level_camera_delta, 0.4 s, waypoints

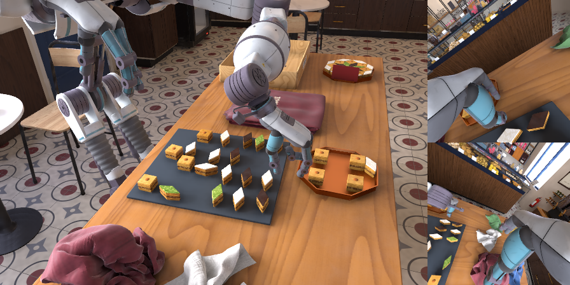R -210 246 630, 0 100 0, 79 0 -61, 119, tips 21 -14 152, 30 130 154, 6 130 155. L 172 570 741, 1 100 -1, -96 2 26, 21, tips 22 -29 154, 22 -87 155, 9 -54 93. Base. Camera 652, -2 54 84, 100 5 0

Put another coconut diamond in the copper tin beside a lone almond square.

R500500500 L364512457500546501501t500500500i500500500m500500499 B500500500
